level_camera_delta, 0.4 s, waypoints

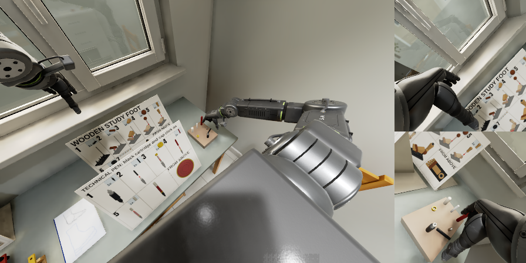R 74 601 464, 0 100 0, -86 0 51, 58, tips 13 -10 103, 13 85 105, 5 36 65, -9 34 55, -18 33 50. L -362 268 295, 0 100 0, 59 0 -81, 81, tips 13 10 103, 18 -89 104, 3 -90 105, -11 -90 102, -24 -88 86. Base. Head -36 55. Camera 710, 0 82 57, 100 0 0

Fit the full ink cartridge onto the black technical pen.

R500500500500500500483t500513495i499487490m500500499l500500500 L500500500 B500500500
